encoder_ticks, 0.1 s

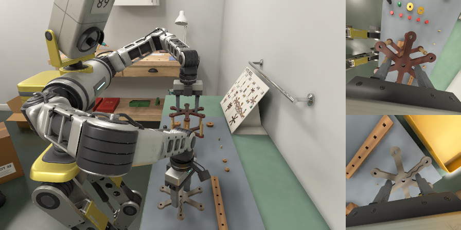R joints 104 45 -125 114 -91 63 -83, 390 -194 844, 0 0 -100, -51 -86 0, 63. L joints 115 34 -107 106 109 -82 -23, 412 117 999, 0 0 -100, 100 -2 0, 62. Torso joints 386. Base. Camera 383 -717 1386, -3 90 -44, 100 3 0
3233,2559,625,3346,1015,2768,1102,63,3355,2435,825,3257,3288,1114,1784,62,386,0,0,2048

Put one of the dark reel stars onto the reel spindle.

3233,2559,625,3346,1015,2769,1102,58,3351,2436,824,3259,3282,1118,1785,22,386,0,0,2048
